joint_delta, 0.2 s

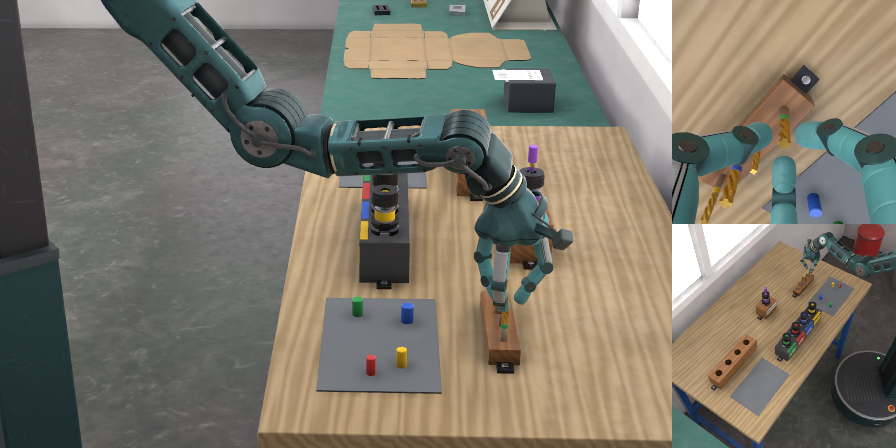R joints 51 36 62 17 -62 153, 455 -414 99, 0 0 -100, -89 46 0, 21, tips 0 -19 152, 16 9 152, -16 9 153. Torso joints 796. Base. Camera -518 -1400 849, 52 74 -42, 82 -57 -1

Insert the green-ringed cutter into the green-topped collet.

R500500466506534487497t500502500i498499500m503498500 B500500500
